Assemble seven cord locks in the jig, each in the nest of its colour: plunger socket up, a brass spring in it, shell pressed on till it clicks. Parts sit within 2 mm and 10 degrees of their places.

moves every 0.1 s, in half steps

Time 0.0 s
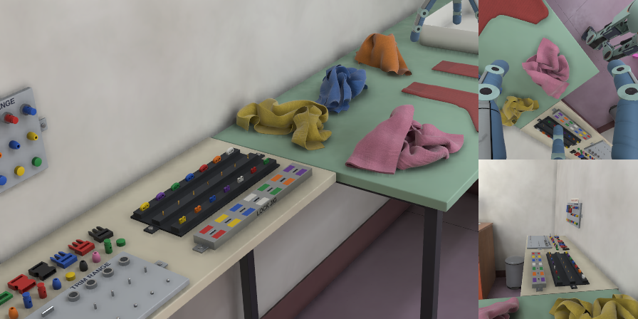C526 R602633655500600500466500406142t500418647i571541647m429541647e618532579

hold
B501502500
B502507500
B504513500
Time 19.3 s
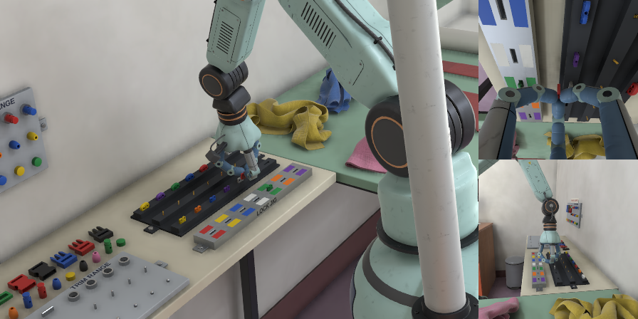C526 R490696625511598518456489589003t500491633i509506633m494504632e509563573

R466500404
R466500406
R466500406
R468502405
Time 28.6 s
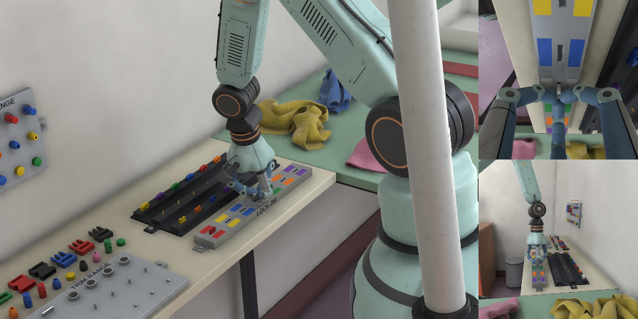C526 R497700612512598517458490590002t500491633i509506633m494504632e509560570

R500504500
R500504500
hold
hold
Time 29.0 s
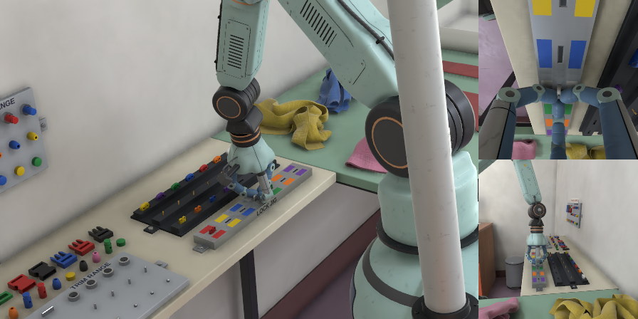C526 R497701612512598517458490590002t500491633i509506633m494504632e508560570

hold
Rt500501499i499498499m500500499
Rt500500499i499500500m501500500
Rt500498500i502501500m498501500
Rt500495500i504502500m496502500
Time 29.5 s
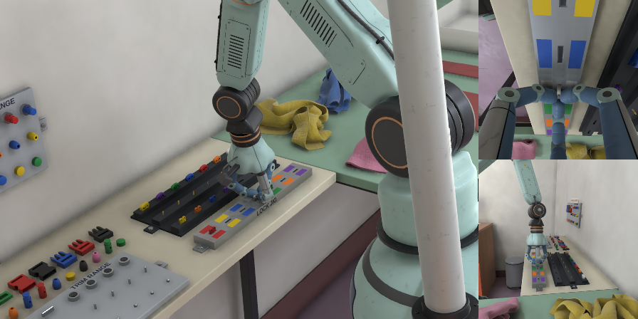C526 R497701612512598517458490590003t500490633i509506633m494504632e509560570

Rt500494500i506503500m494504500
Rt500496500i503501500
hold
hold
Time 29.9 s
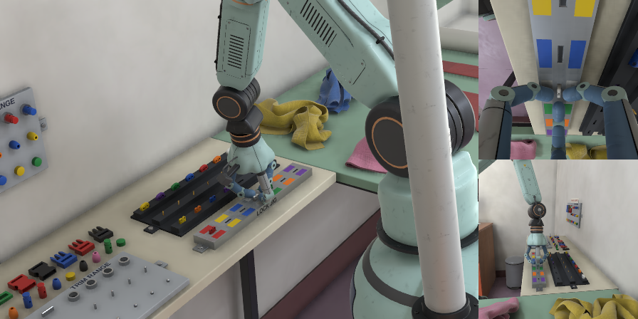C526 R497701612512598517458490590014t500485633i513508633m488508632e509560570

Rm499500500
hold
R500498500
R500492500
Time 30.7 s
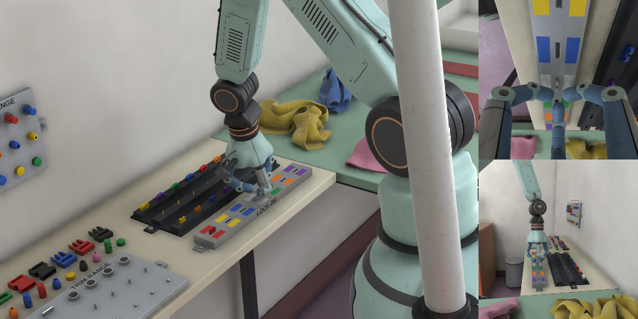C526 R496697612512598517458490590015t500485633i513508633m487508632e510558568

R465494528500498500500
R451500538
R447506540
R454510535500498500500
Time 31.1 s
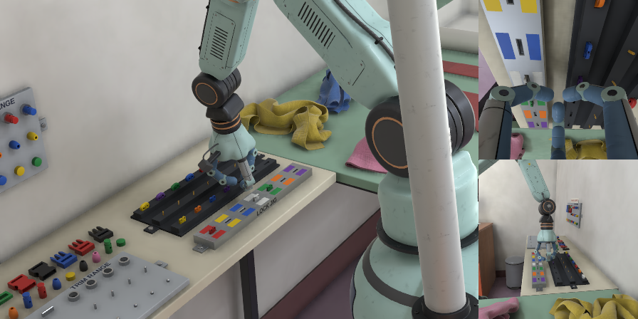C526 R486697620512598517458490590014t500485633i513508633m487508632e506563570

R468514525
R481516514
R492516507
R497514503
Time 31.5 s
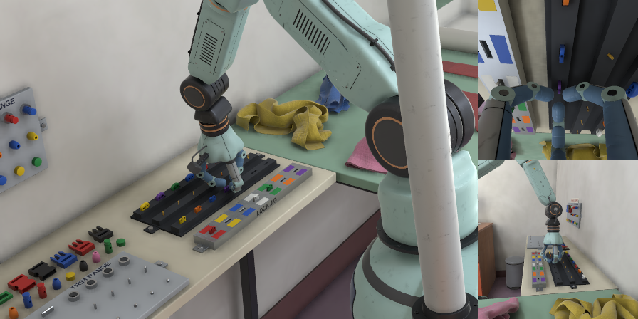C526 R482700623512598517457490590014t500485633i513508633m487508632e504568573

R500510500
R500506500
hold
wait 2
Rt500505500i495497500m504497500
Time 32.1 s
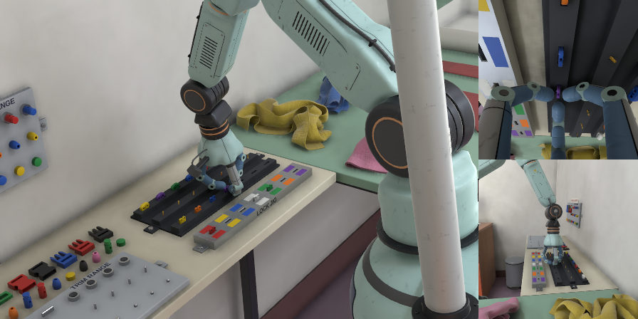C526 R481701624512598517457490589014t500485633i513508633m487508632e503569573

hold
Rt500505500m504497500
Rt500505500i495497500m504498500
Rt500501500i499499500m504498500
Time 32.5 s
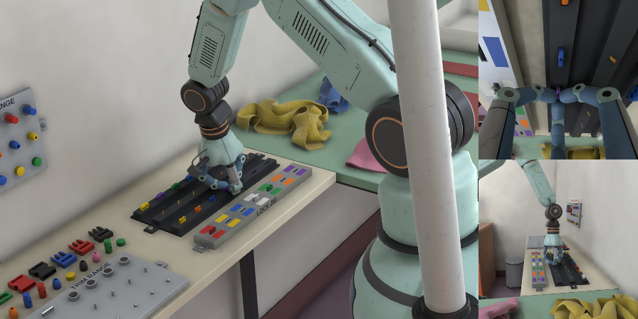C526 R481702624512598517457490590004t500490633i508505633m491505633e503569573

Rt500499499m505498500
Rt500502498i498498498m501499499
hold
hold
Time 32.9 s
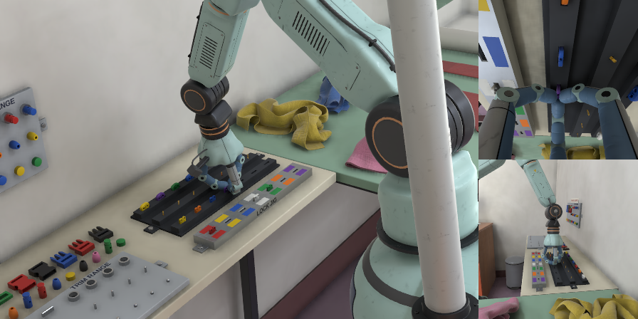C526 R481701624512598517457490590002t500490633i508505633m494503632e503569573

hold
R500494500
R502486499
R503480501
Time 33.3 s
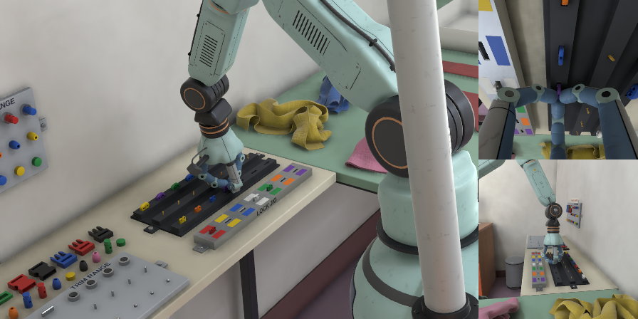C526 R482700623512598517457490590002t500490633i508506633m493504632e504568573

R507478502
R519482509
R534488516
R555492527
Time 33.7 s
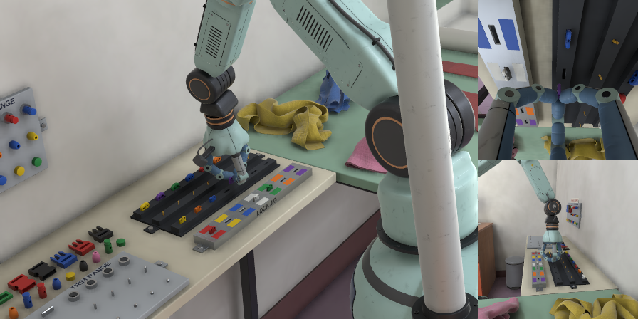C526 R486696625512598517457490590002t500490633i508506633m493504632e507564573

R573498534
R585500536
R588500540
R585504538
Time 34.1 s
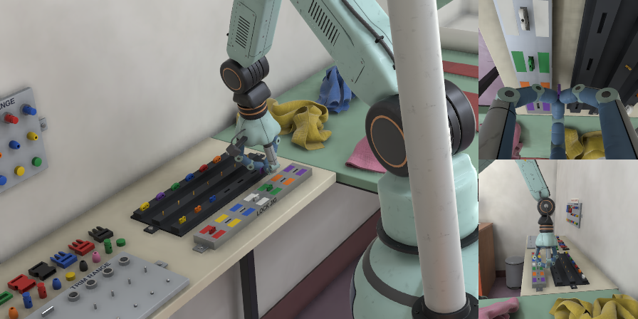C526 R503696633511598517457490589002t500490633i508506633m493504632e516563578

R578506534
R561510527
R544512520
R524510511
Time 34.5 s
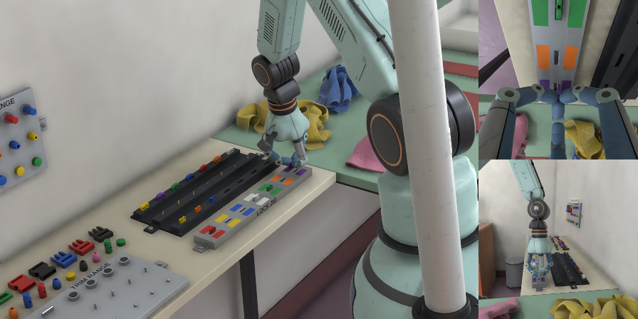C526 R517698640511598517457490589002t500490633i508506633m493504632e522564583

R510506505
R503504501
hold
Rt500502500i497497498
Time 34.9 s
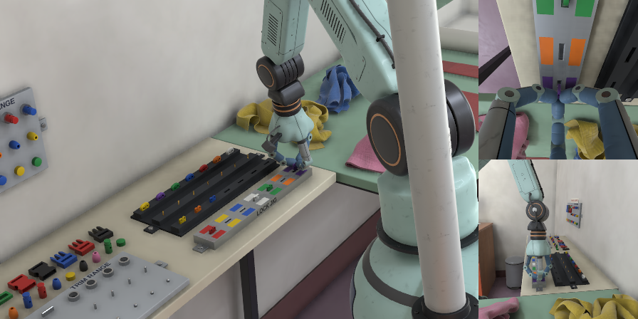C526 R519699640512598517457490590002t500490633i508506633m493504632e523564584

hold
hold
R498502501503496503500
R500502500506494505500
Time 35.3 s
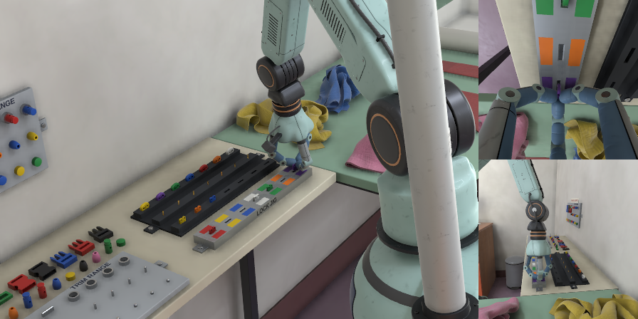C526 R518699640510598518456488589002t500490634i508506634m493504632e523564584

R502502499503496503500
R500504500501498502500
R500506500
R500506500
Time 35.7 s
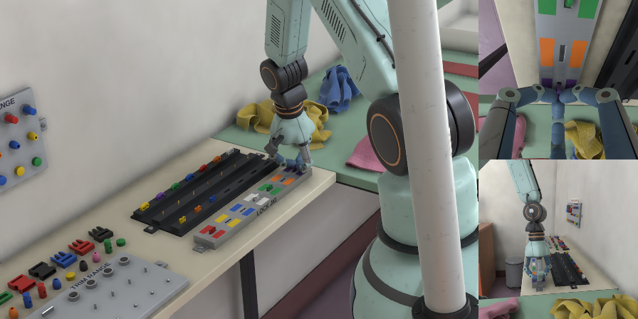C526 R518700640509598519454487588002t500490634i508506634m493504632e523564584

R500504500
R500504500
hold
hold
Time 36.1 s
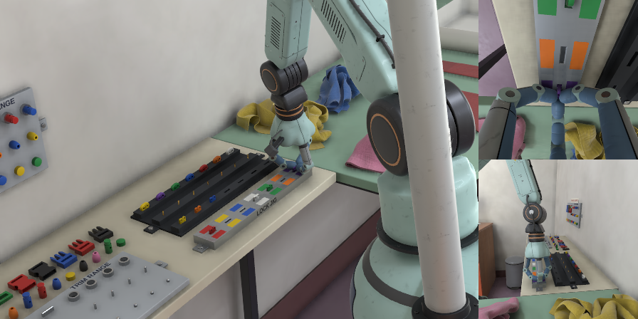C526 R518701640509598519454487588002t500490634i508506634m493504632e523565585

hold
Rt500501499i499498499
Rt500500499i499500500
Rt500498500i502501500m498501500
Rt500495500i504502500m496502500
Rt500494500i506503499m494504500
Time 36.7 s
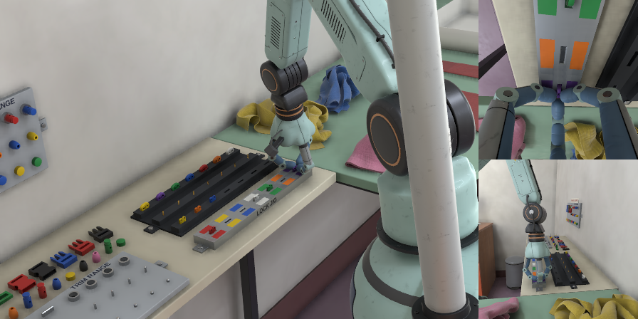C526 R518701640509598519454487588007t500487633i510507634m491505632e523565585

Rt500495499i504502499
Rt500496499i502501499
Rt500499500
Rt500501500i500499500
hold
R500496500
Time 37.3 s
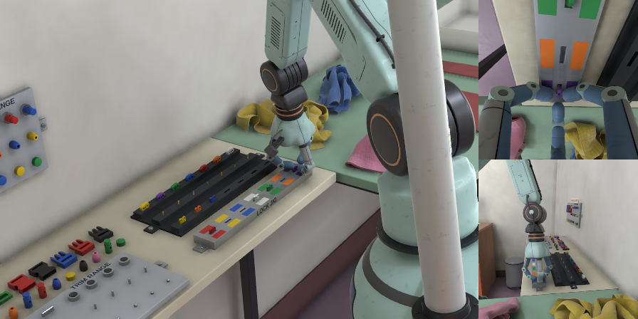C526 R518701640509598519454487588015t500484633i513508633m487507632e523565585

R500492500t500501500
R497486499
R497482499
R489482493
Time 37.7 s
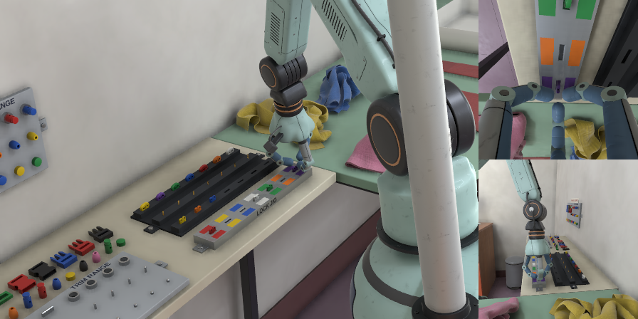C526 R518698640508598520454486588014t500485633i513507633m487508632e524563583

R476488484
R459494475499502498500
R442498468
R429498459
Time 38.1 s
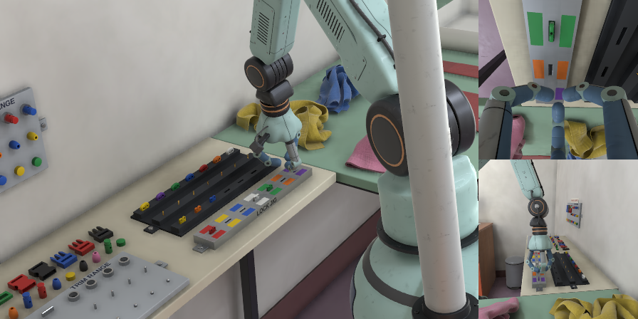C526 R510696635509598519455487588014t500485633i513507633m487508632e519561579

R421500454497500499500
R417500450497502499500
R416500451
R418500452
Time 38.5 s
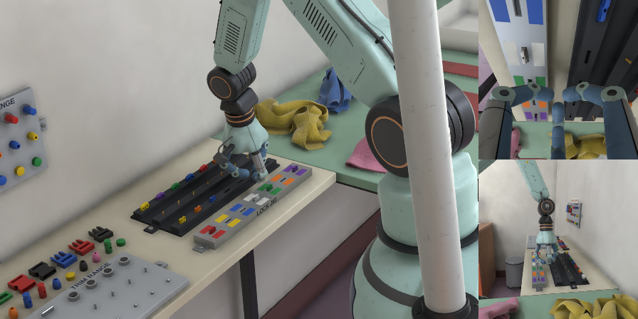C526 R492696624511598518455488589014t500485633i513507633m487508632e510562572

R422504453498500501500
R432508458497502499500
R446510469
R462514480
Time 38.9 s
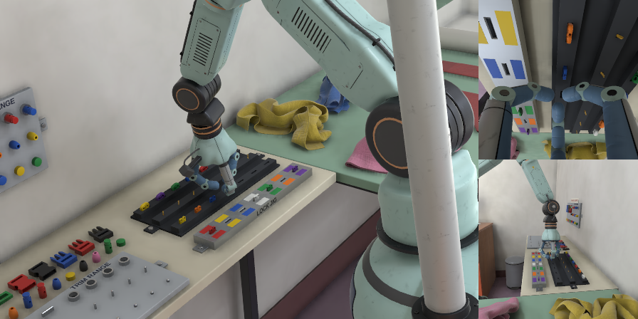C526 R477697616512598518456489589014t500485633i513507633m487508632e502564567

R479518488
R492516494
R497512499
R500510500
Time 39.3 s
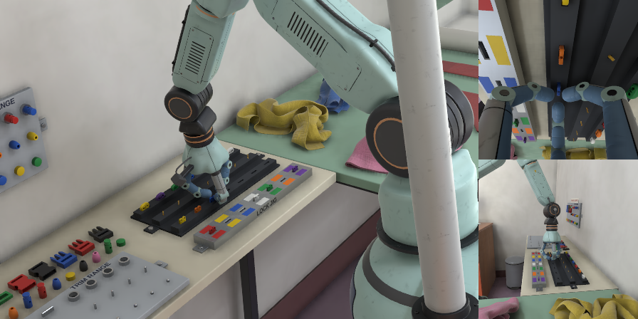C526 R474701614512598517456489589014t500485633i513507633m487508632e499567567

hold
R500504500
hold
hold
Rt500505500i496497500m504498500
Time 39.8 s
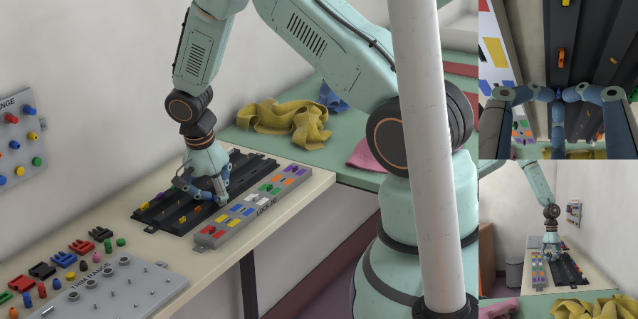C526 R474702614512598517456489589014t500485632i513507632m487508632e499568568

hold
Ri496498500m504498500
Rt500504500i496498500m504497500
Rt500499500i501500500m504497500
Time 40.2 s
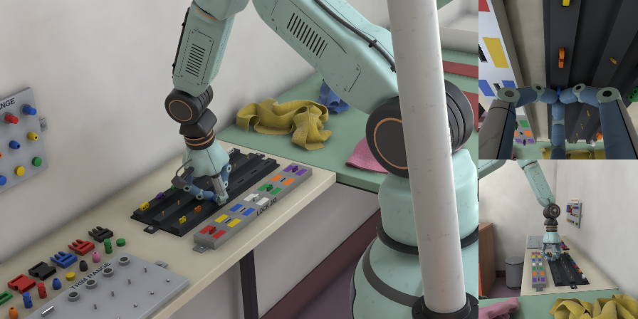C526 R474702614512598517456489589004t500490633i509506633m492505633e499568568

Rt500499500i501500500m504497500
Rt500501500i499499500m502499500
Rt500502499i498499499m500500499
hold
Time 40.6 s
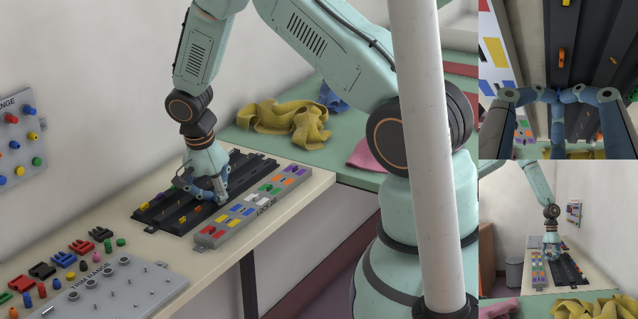C526 R474702614512598517456489589002t500490633i509506633m494503633e499568568

Rt500502499m500500499
R501500502i498498499
hold
hold
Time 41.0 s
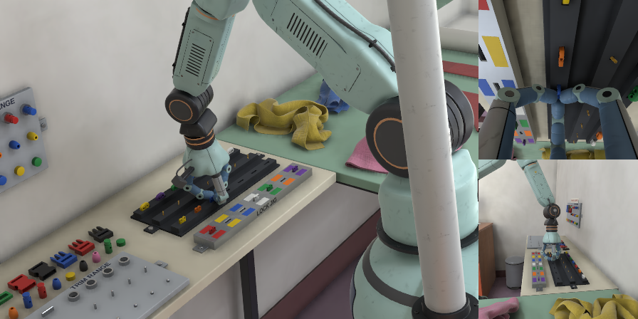C526 R474702614512598517456489589002t500490633i508506633m493504632e499568568

R500492500
R500486500
R503480497
R506478494
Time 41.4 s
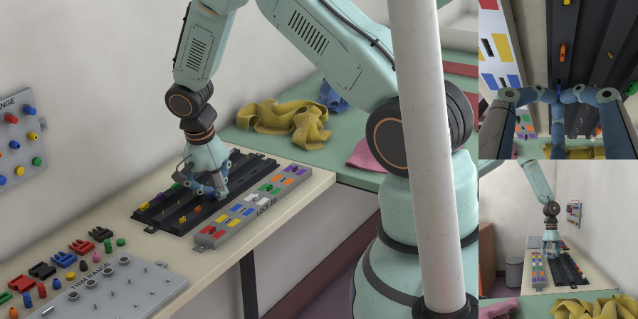C526 R475698614512598517456489589002t500490633i508506633m493504632e500566567

R517480486
R530488476
R546498465
R554504458
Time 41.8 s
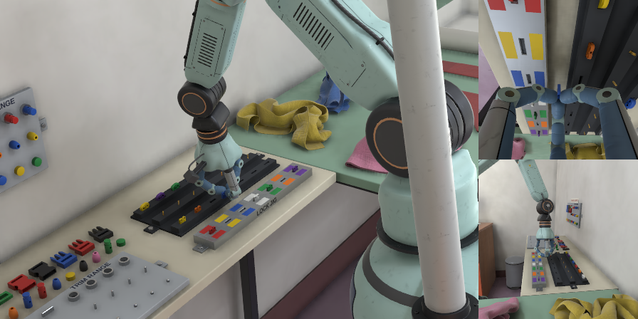C526 R483696608511598518456489589002t500490633i508506633m493504632e503560564

R549508462
R537512470
R522512483
R510508493
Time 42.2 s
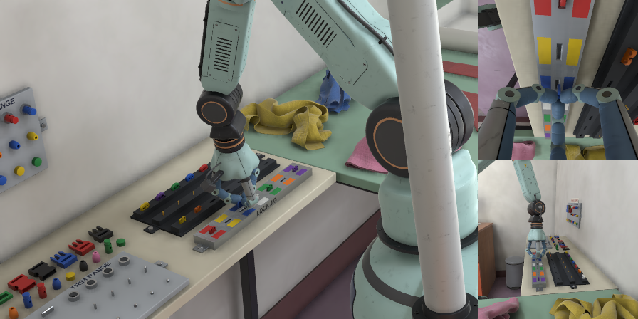C526 R489698602511598517456489589002t500490633i508506633m493504632e505558563

hold
R500502500
hold
hold
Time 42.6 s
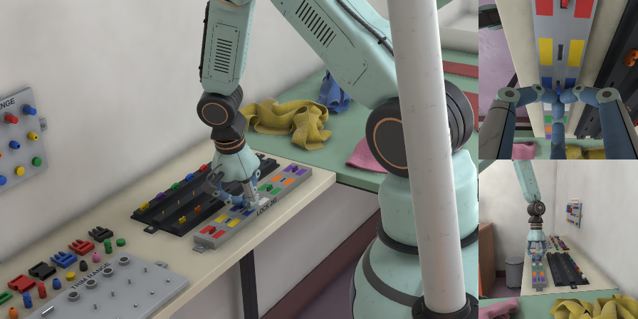C526 R490699602512598517456489589002t500490633i508506633m493504632e505558563

R502500499500504500500
R503502501
R501504502500502500500
R500504500
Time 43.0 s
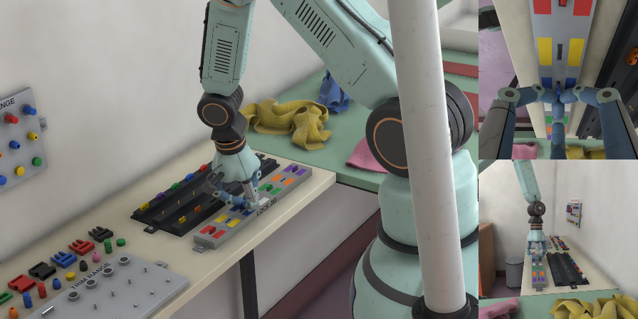C526 R490699602512598517458489590002t500490633i508506633m493504632e505559564

R500504500
R500506500
hold
R500504500
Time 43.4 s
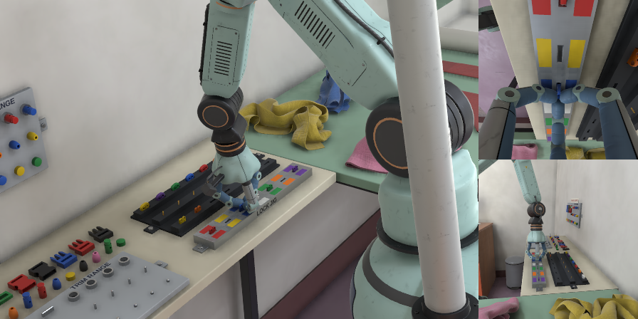C526 R490700602512598517458489590002t500490633i508506633m493504632e504559564

hold
hold
hold
Rt500501500i499499500
Rt500501500i499500500
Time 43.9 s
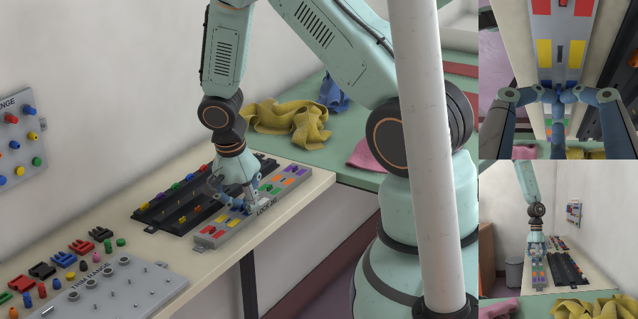C526 R490701602512598517458489590002t500490633i508506633m493504632e504560564

Rt500498500i502501500m498501500
Rt500495500i504502500m496502500
Rt500494500i505502500m495503500
Rt500496500
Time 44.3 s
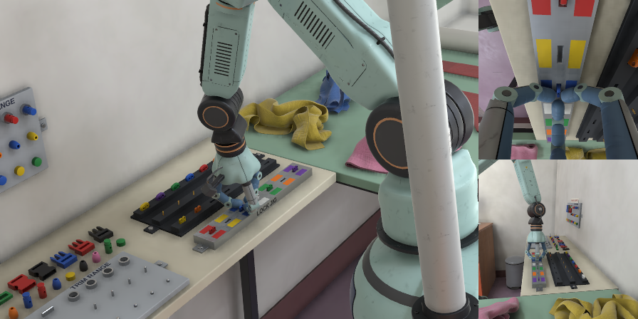C526 R490701602512598517458489590010t500486633i511507633m490505632e504560564

Ri502501499m497502500
Ri500500499
hold
hold
R500498500
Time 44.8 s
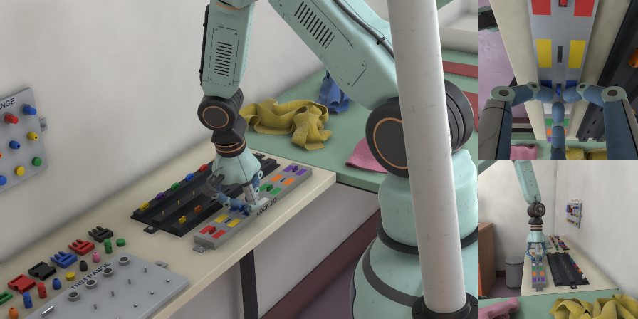C526 R490701602512598517458489590014t500485633i513508633m487507632e504560564

R500492500
R498486501
R496482501
R485482500
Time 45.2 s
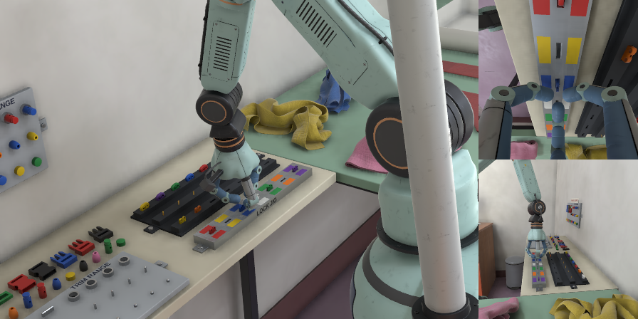C526 R489697602512598517458489590014t500485633i513508633m487507632e505558563

R467488502
R447494506m500500501
R427500508500498500500
R423504507
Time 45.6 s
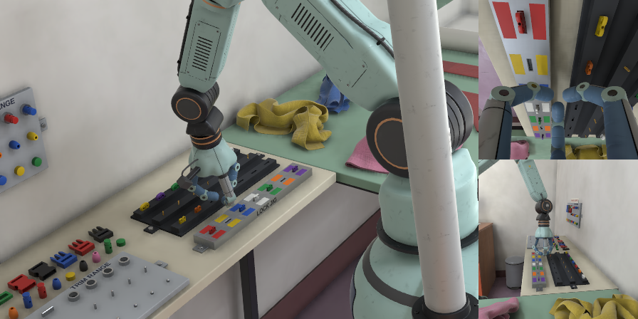C526 R476696603512598517457489590014t500485633i513508633m487507633e502560561

R433510506500498500500
R451514505
R473518502
R490516501
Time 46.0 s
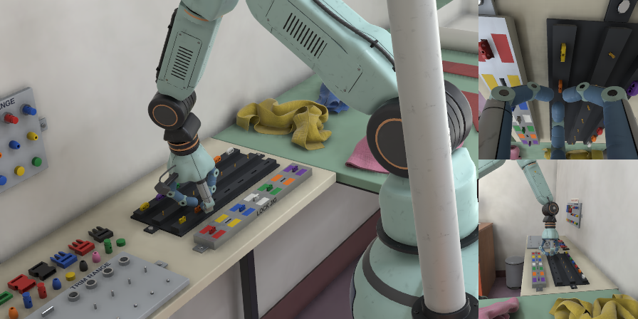C526 R467700604512598517457490590014t500485633i513508633m487507633e496565562

R496512501
R498508501
R500506500
R502504499
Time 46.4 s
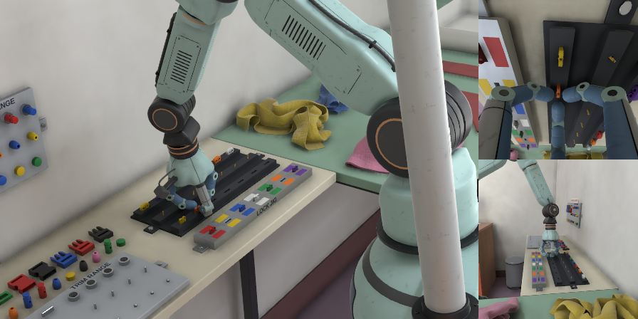C526 R467701604512598517457489589014t500485633i513508633m487507633e495567562

hold
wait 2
Rt500505500i496497500m505497500
hold
Rt500505499i496497500m505497499
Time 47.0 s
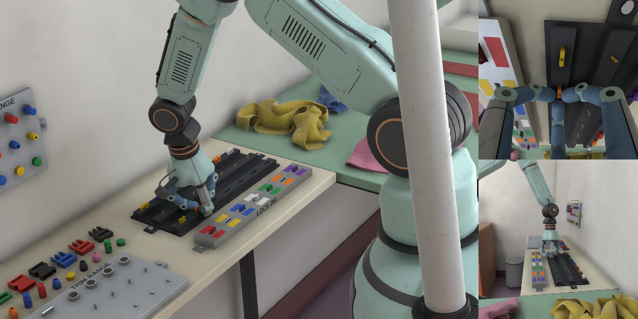C526 R467701604512598517457489590008t500488633i510506633m490505633e495567562

Rt500505500i496497500m505497500
Rt500505500i496497500m505497500
Rt500500499i499499498m501500499
Rm500500498
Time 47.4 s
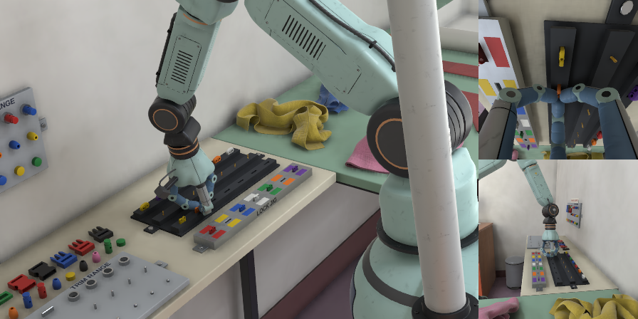C526 R467701604512598517457489590002t500491634i509506634m494503634e495567562

hold
hold
Ri499499500
hold
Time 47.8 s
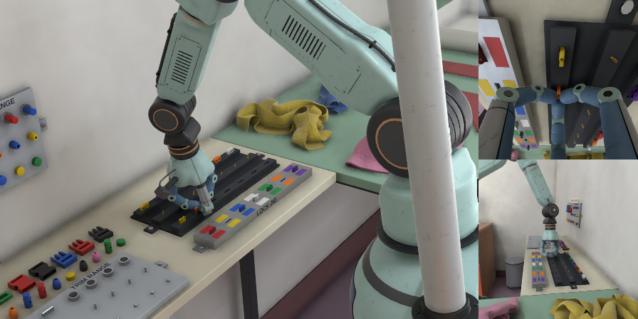C526 R467701604512598517457489590003t500490632i509506632m494504632e495567562

R500496500
R500490500
R501484502
R503478501
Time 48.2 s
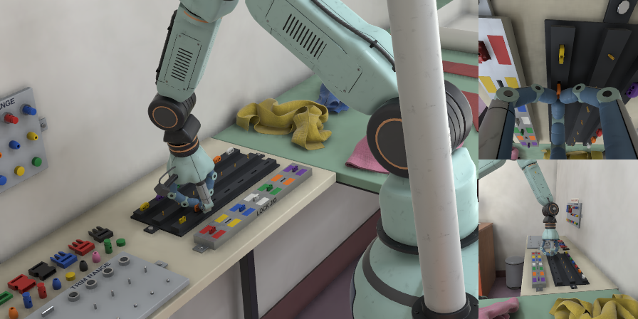C526 R467700604512598517457489590003t500490632i509506633m493504632e496566562

R513478507i499499499
R526484515
R542492527
R562496537
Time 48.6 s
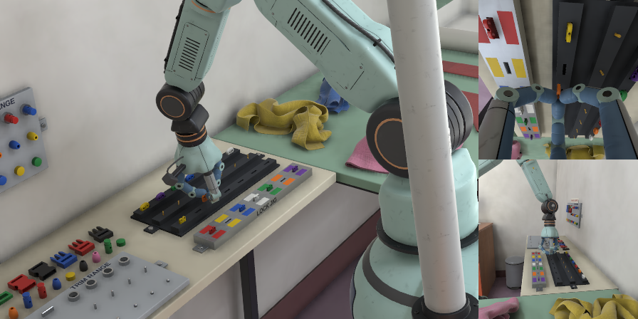C526 R473696608512598517457489590003t500490632i509505632m493504632e500562563

R574500544
R582500548
R583500550
R585500551
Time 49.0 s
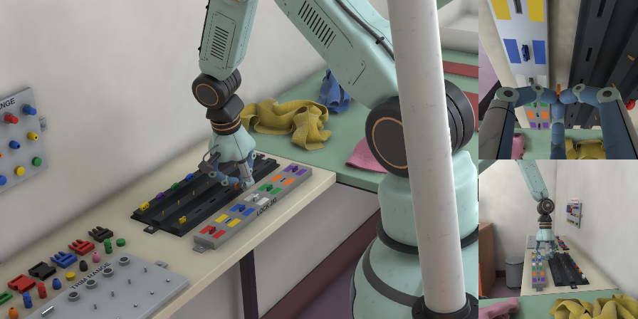C526 R490696618511598517457489589003t500490632i509505632m493504632e508560570

R583502550
R578504547i499498499
R566508538
R549510531
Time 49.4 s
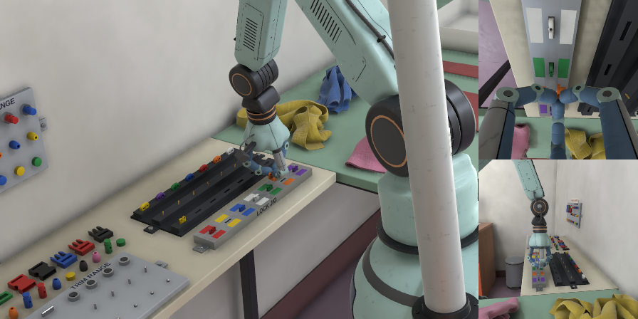C526 R507697628511598517457489590003t500489632i509505632m493504632e516561577

R531510520t500501500i499499499
R516510510
R505506503
hold
